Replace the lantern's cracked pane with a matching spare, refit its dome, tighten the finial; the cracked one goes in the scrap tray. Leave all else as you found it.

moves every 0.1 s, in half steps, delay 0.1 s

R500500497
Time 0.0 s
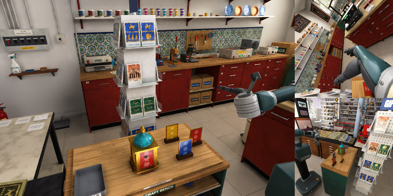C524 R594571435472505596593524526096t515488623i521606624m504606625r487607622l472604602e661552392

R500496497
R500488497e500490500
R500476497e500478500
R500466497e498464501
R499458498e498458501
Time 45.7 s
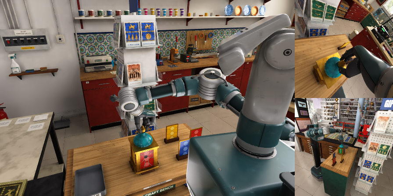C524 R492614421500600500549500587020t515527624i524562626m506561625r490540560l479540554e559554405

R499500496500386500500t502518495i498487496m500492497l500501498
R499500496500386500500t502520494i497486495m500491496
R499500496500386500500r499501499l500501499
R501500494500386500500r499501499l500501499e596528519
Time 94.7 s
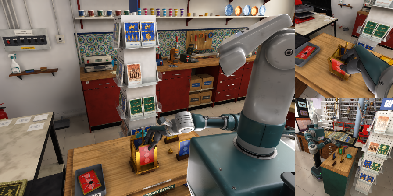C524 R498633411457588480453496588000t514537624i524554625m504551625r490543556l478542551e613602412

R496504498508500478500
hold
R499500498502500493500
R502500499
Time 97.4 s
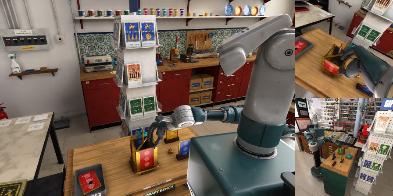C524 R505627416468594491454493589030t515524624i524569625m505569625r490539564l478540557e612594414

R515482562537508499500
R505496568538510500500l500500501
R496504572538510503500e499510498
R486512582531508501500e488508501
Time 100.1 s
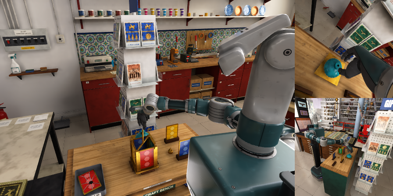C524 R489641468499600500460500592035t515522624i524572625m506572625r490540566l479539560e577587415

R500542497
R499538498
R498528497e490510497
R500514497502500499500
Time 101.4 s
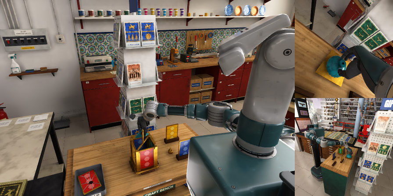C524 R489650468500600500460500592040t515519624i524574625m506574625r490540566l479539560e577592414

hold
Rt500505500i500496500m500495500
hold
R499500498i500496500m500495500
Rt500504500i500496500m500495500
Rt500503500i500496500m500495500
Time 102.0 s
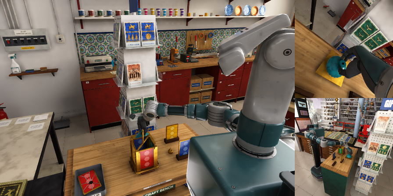C524 R489650468500600500460500592031t515524624i524571625m506570625r490540566l479539560e577592414

Rt500503500i500496500m500495500
Rt500503500i500496500m500494500
Rt500499500i500496500m500499499
Ri500496500m500500499
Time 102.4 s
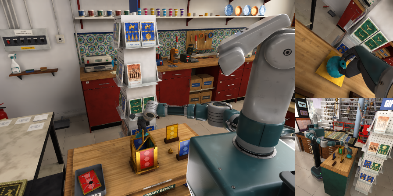C524 R489650468500600500460500592024t515526624i524566625m506565626r490540566l479539560e576592414

Rt500501500i500501500m500498499
Rt501508499i499498499m500494499r500500499l500500499
Rt501513497i499496498m500492498r500500497l500500497
R500488497t501510498m500493498l501500497
R499470496t501510497i500495499r500500497
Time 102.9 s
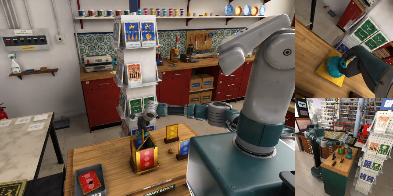C524 R489650468500600500460500592022t515527624i523564625m507564626r490540564l479539558e576592414

R499438493t500511497m499492497r500500497l501501497
R500410487t500513497i499494499
R501390476t500514496m499491496r500500497e509444508
R501386466t501515496i499494498r500500497l500500498e512442506
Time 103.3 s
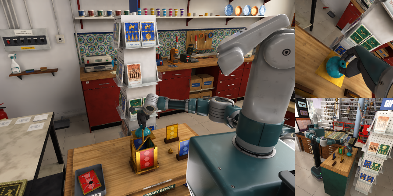C524 R489637467500600500460500592021t515528624i524564625m506563626r490540561l479540555e578587415

R501390453l500500498
R502396445t500515496r500501497l500500498e514448502
R502402438e510446500
R501404430500498500500e509448498
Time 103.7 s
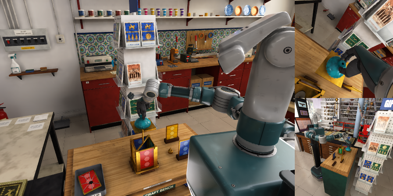C524 R490615457500600501460499592021t515528624i524564625m506563625r490540558l479540552e581576416

R504408424r499501499l500501499e508450497
R504414418e503452495
R504424411e502456493
R503434404499498498500r500502499l500501499e497462492
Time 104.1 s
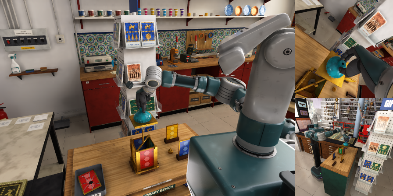C524 R491597442500600501459499591021t515528624i524564625m506563625r490541557l479541551e584565416

R502452405e497468492
R501478413
R501506436
R500528462
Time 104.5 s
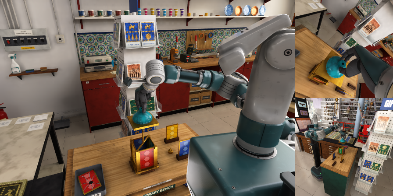C524 R491590424500600501459499591021t515528624i524564625m506563625r490543556l478542551e583558414

R502530483
R499516493
hold
hold
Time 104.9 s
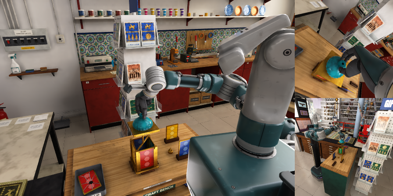C524 R492595421500600500459500591021t515528624i524564625m506563625r490543556l478542551e583560415

hold
R500510500500500503500
R500524500501500504500
R503534500501500504500
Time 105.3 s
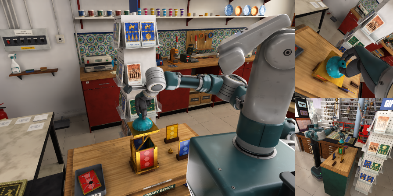C524 R492596421499600500459500591021t515528624i524564625m506563625r490543556l478542551e583561415

R500538497
R500552497
R498566497e504532505
R499566498e502528503
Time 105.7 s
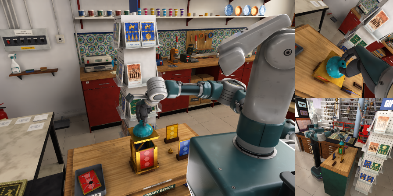C524 R492606421498600500459499591020t515528624i524564625m506563625r490543556l478542551e584567416

R499550498
R500526497
R500508497
hold
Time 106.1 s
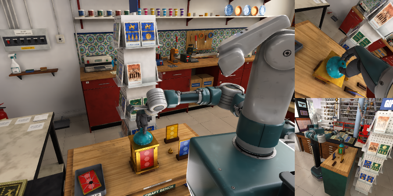C524 R492615421498600500459499591020t515528624i524564625m506563625r490543556l478542551e585572416

hold
R500504497
R499510498500498500500
R499514498
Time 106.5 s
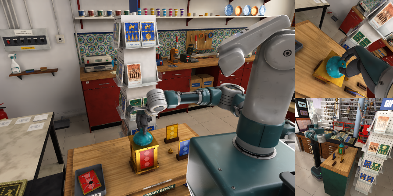C524 R492616421498600500458499591020t515528624i524564625m506563625r490543556l478542551e585572416

R499512498
hold
R500500497
R500500497
hold
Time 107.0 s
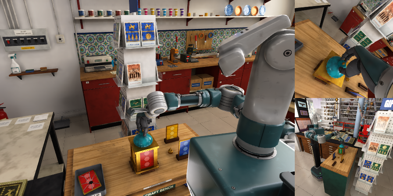C524 R492618421497600500458499591021t515528624i524564625m506563625r490543556l478542551e585574417

R500502497t500511497i499496499m500494498
Rt500504499i500499500m500498499
R499500498t500499500i500501500m500501500
Rt500499500i500501500m500501500
Rt500498500i500502500m500502500
Rt500498500i500503500m500503500
R499496496t500495500i500506500m500508500r500499501l500499501
R499478496t500494500i500506500m500508500r500499502l501497503
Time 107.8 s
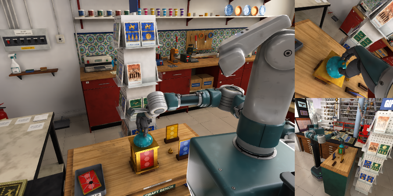C524 R492619421498600500458499591027t515525624i524567625m506566625r490543556l478542551e585574417

R500458497t500496500i500505500r500498506l500499504
R503434500504490502500r500499504l500499503
R508420501505478503500r500498504l500500506
R521422507509470505500r500498503
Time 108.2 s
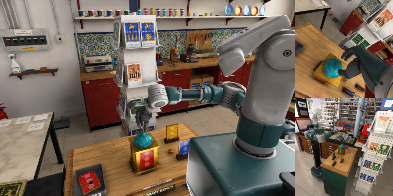C524 R492609421497600502454497589038t515520624i524573625m506573625r490541561l478540554e586570416

R533438513511466507500r500499503e568480500
R542458518513466507500
R549474520513464507500r500500502l501500501
R549492520515464506500r500500502
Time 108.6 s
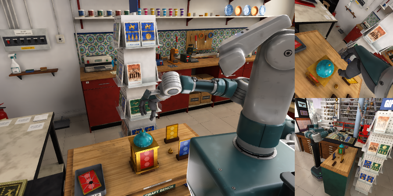C524 R499597425491599508435488575038t515520624i524573625m506573625r490539564l478539559e599566416

R547504521517464505500
R543514519517466502500r500501501
R542522518516466500500
R538528516514464499500
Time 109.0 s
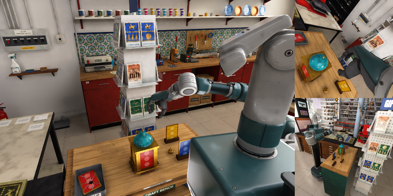C524 R509598430485597517419478554038t515520624i524573625m506573625r490540566l479539560e616572415

R535532516515464496500
R532536515513464495500
R530538515512464493500
R525542513510462490500e529516488
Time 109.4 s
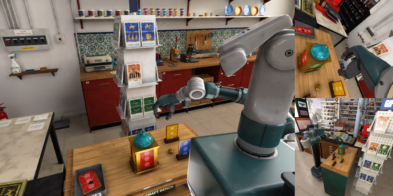C524 R516605434482596522407476529038t515520624i524573625m506573625r490540566l479539560e627577411

R523542510509462488500e523514490
R520544510506462488500e511516494
R519546508503464488500e503518498
R517548509499464486500e496522501
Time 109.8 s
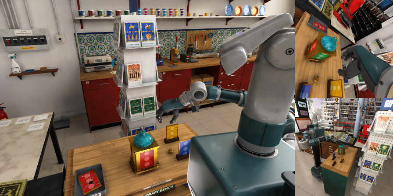C524 R521614436484596522402483502038t515520624i524573625m506573625r490540566l479539560e632581409

R515548509498464484500e488524504
R512546509496462485500e481518508
R511550507495462487500e476520509
R511550507492464486500e467526510
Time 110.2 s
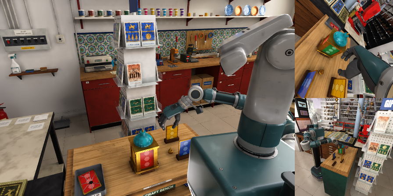C524 R525624438488598516403492477038t515520624i524573625m506573625r490540566l479539560e629585410

R508554504492464486500e463526511
R505554503492464486500
R505558503490466487500
R504564502489466489500
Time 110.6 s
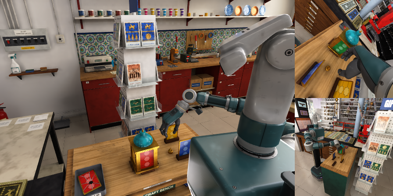C524 R527635439495600508411499453038t515520624i524573625m506573625r490540566l479539560e622590412

R504568502490466490500
R501560502492472493500
R499548498496480495500
R499528498499488498500
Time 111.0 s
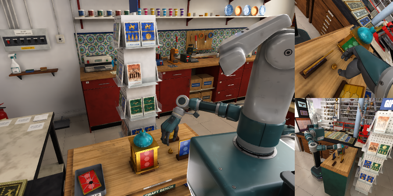C524 R528648440499600500423499436038t515520624i524573625m506573625r490540566l479539560e612596414

hold
hold
hold
R500512497
R500528497e494510499
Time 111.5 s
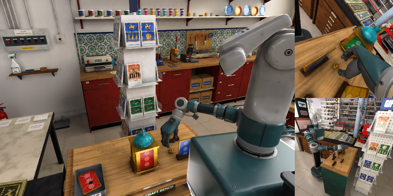C524 R528651440499600500426499433038t515520624i524573625m506573625r490540566l479539560e610598414

R500544497e495514497
R498548497
R499546496
R498536497
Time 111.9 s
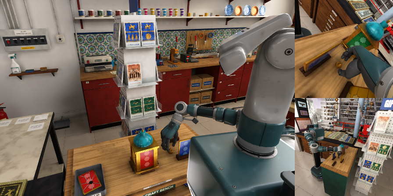C524 R528659440500600500426499433038t515520624i524573625m506573625r490540566l479539560e609600413

R499520498
hold
hold
Rt500503500i500498500m500497500
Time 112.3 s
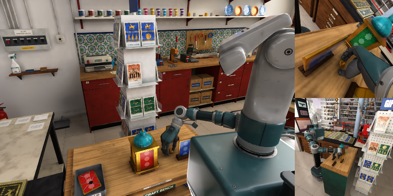C524 R528664440500600500426499433038t515520624i524573625m506573625r490540566l479539560e609603412

Rt500505500i500496500m500495500
R499498498
Rt500504500i500496500m501495500
Rt500504500i500496500m501495500
Rt500504500i500496500m500495500
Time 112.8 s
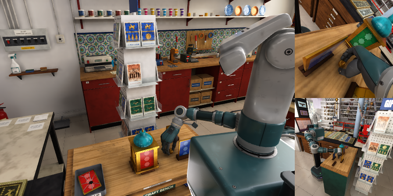C524 R528664440500600500426499433029t515525624i524569625m506568625r490540566l479539560e609603412

Rt500504500i500496500m500495500
Rt500499500i500496500m500499500
Rt500504499i499499500m500498499
Rt501512497i499496499m500495498r500500498l500500498
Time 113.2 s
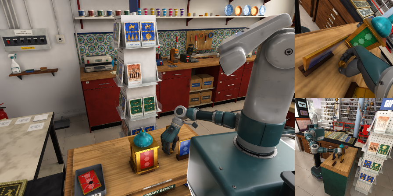C524 R528663440500600500426499433023t515526625i524565625m507564626r490540566l479539560e609603412

Rt502520494i498494498m499492496r500500497
Rt502521494i499492497m499491496l501500497
R499496498i499490497m499490496r500500497
R499480498502498499500i499490497r500500497l501500498
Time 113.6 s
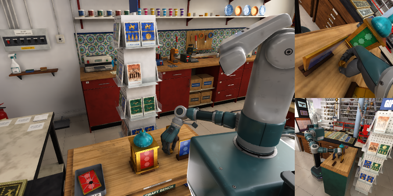C524 R528664440500600500426499433020t515529624i524565625m506563625r490540563l479539558e609603412

R498458497502496499500l500500498
R493430495500486500500r500500497l500500498
R490414490500474500500e477456516
R480406488500466500500t501519494r500501497l500501498
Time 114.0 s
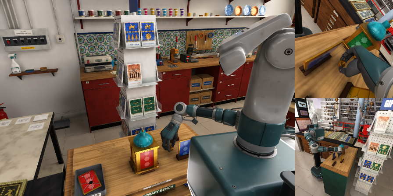C524 R528656440500600500429500430020t515529624i524565625m506563625r491540560l479540555e608600413

R475412484500464500500
R472420484499462498500
R468426482499462498500r499501498l500501498
R464432480500462500500
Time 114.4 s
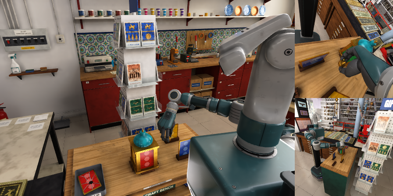C524 R523638437500600500448500414020t515529624i524565625m506563625r491541558l479541553e600591416

R463436478500462500500e431462503
R462440477500462500500r500502499e429460500
R457442475502462499500e425460495
R453444473502462499500e420458492
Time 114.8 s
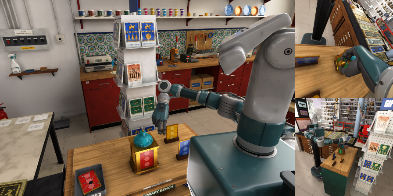C524 R516625434499600500474500404020t515529624i524565625m506563625r490542556l478541551e587583417

R449446471500462500500
R443448469500462500500e407434476
R437450465500462500500e406430464
R433454463502466499500e399444455
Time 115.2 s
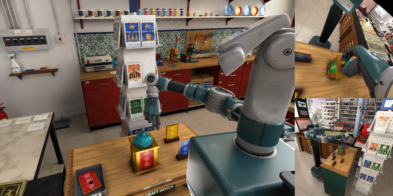C524 R506614428500600499501499400020t515529624i524565625m506563625r490543556l478541551e571573414

R434470461500470500500e398458448
R449492471500478500500e420472453
R471508482502486499500e450492468
R490512490e476504486
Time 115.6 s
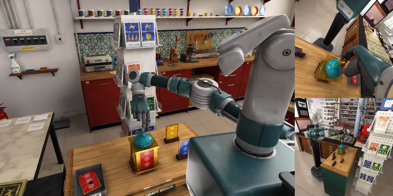C524 R493608422500600500522500402020t515529624i524565625m506563625r490543556l478541551e553563404

R499506496
hold
hold
hold
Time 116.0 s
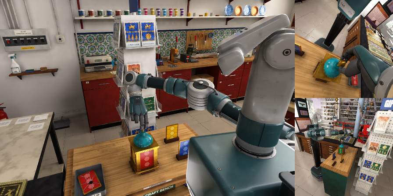C524 R491609421501600500525500403020t515529624i524565625m506563625r490543556l478541551e550563403

hold
hold
R502500496
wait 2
R503498498
Rt501519494i498489497
R503504498
R503514498
R503520498
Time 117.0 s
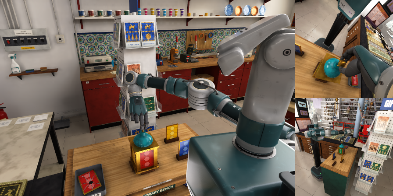C524 R492610421500600500525500403020t514529624i524565625m506563625r490543556l478541551e550563403

R502522496e501520504
R500516497500508500500e511520507
R503510498500524500500e524516517
R503502498501550502500i498491497m501492497e556506530
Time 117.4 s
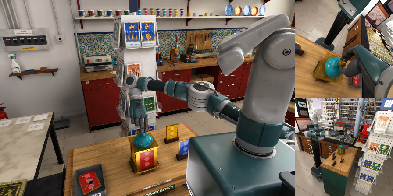C524 R491614421500600500523500403019t513529624i524563625m505563625r490543556l478541551e551566404

R503502498501582502500
R503502498498604501500
R504502499498612501500t505520494
R504502499500614500500
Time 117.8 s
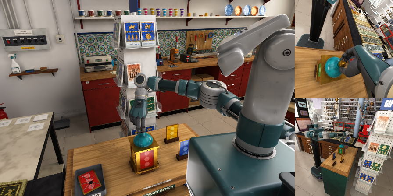C524 R491614421500600501473501404019t511529624i524563625m507563625r490543556l478541551e568567412

R503502498501614502500t507519494e614470515
R503502498501612502500
R505502496500608503500e571424487
R505502496500600503500
